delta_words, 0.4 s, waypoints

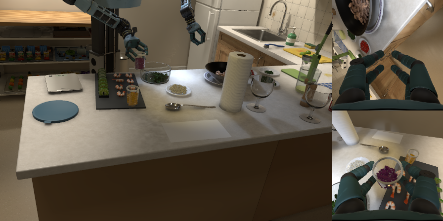R -94 475 1458, 51 50 -70, -80 0 -59, 50, tips 19 -33 130, 19 33 131, -19 33 131, -19 -32 131. L 279 497 1943, 52 81 -27, -70 58 40, 15, tips 19 16 131, 19 -15 131, -19 -16 131, -19 15 131. Base. Camera 1570, 4 47 88, 100 -9 0

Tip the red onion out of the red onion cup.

R right 59 up 4 away 109 tipaway 0 close 14t500506499i500488498m500490498r500510498 L left 1 tipaway 0 open 1t500500500i500500500m500500500r500500500 B500500500
